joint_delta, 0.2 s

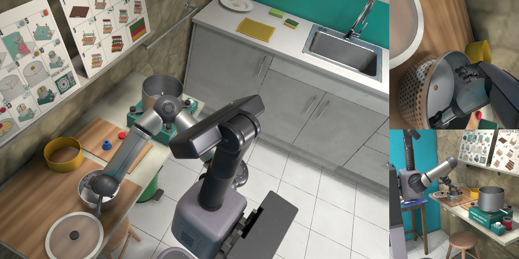R joints 119 0 60 109 -102 -73 91, 421 82 55, -3 -35 -94, 98 19 -10, 81, tips 13 -14 102, 17 93 103, 3 93 104, -10 93 100. Torso joints 754. Base. Camera -54 388 1020, 31 -60 -74, -79 -60 16

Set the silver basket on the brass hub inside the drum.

R482490485497480507518500t500500500i501500500m500500501r500501500
